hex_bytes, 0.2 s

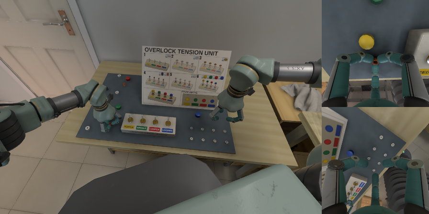R 255 521 358, 0 100 0, -11 0 -99, 36, tips 0 -26 132, 23 13 133, -23 13 133. L -251 645 395, 0 100 0, 94 0 35, 11, tips 0 14 133, 12 -7 133, -11 -7 133. Base. Head -18 51. Camera 658, 0 79 62, 100 0 0

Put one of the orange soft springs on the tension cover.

800800800800800800BE6800800800800800800800800800800800800800800800FFF8008167F58187EB7F67F07FB7F6800800800800800
